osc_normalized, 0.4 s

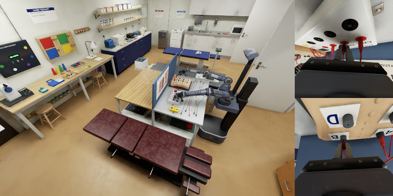R 863 -234 121, 70 0 -71, 0 100 0, 11. L 732 341 86, 55 -45 -71, 64 77 0, 11. Base. Camera 474 1802 1270, 34 -69 -64, -90 -43 -2

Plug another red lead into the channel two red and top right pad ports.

[-0.014, 0.000, -0.065, 0.000, 0.000, 0.000, 1.00, -0.006, -0.005, -0.054, 0.000, 0.000, 0.000, 1.00, 0.000, 0.000, 0.000]
